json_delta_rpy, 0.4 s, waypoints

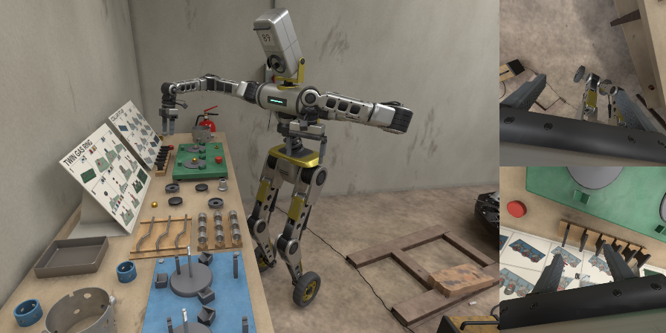R 433 -449 153, 14 0 -99, -1 100 0, 63. L 289 311 204, 0 0 -100, 27 -96 0, 110. Base. Camera 1060 885 571, -61 -68 -40, -75 66 1

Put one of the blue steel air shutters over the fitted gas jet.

{"right": {"position": {"x": 0.2, "y": 0.1, "z": 0.9}, "rotation": {"roll": -0.3, "pitch": -0.2, "yaw": -0.4}}, "left": {"position": {"x": -0.2, "y": -0.3, "z": 0.2}, "rotation": {"roll": 0.0, "pitch": -0.1, "yaw": -0.2}}, "base": {"forward": -60.0, "left": -7.5, "turn_left": 14.2}}
